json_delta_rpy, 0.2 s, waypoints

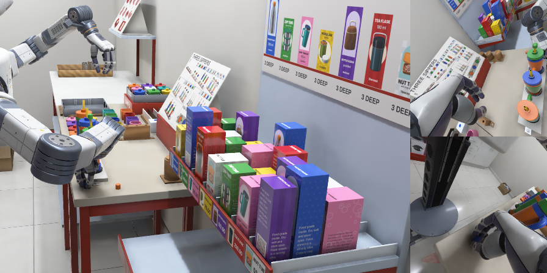R 343 -143 866, 0 0 -100, -50 87 0, 7, tips 15 35 124, 24 58 125, 6 57 125, -10 41 64, -21 39 58. L 444 250 1162, 0 0 -100, -76 65 0, 15, tips 15 -32 124, 24 -62 125, 6 -62 125, -10 -40 66, -22 -39 60. Base. Camera 228 -1577 1471, 32 90 -29, 95 -32 5

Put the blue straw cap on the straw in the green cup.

{"right": {"position": {"x": -0.1, "y": 0.1, "z": 8.0}, "rotation": {"roll": 0.4, "pitch": 0.3, "yaw": -1.0}, "grip": 0.00, "thumb": {"thumb_x": 1.8, "thumb_y": 17.5, "thumb_z": -6.3}, "index": {"index_x": -2.0, "index_y": -10.0, "index_z": -4.0}, "middle": {"middle_x": 0.0, "middle_y": -9.0, "middle_z": -4.0}, "ring": {"ring_x": 0.0, "ring_y": 0.0, "ring_z": -3.0}, "little": {"little_x": 1.0, "little_y": 1.0, "little_z": -3.0}}, "left": {"thumb": {"thumb_x": -0.1, "thumb_y": 0.1, "thumb_z": 0.0}, "index": {"index_x": 0.0, "index_y": 0.1, "index_z": 0.0}, "middle": {"middle_x": 0.0, "middle_y": -0.3, "middle_z": 0.0}, "ring": {"ring_x": -0.1, "ring_y": -0.2, "ring_z": -0.7}, "little": {"little_x": 0.3, "little_y": 0.0, "little_z": 0.1}}}
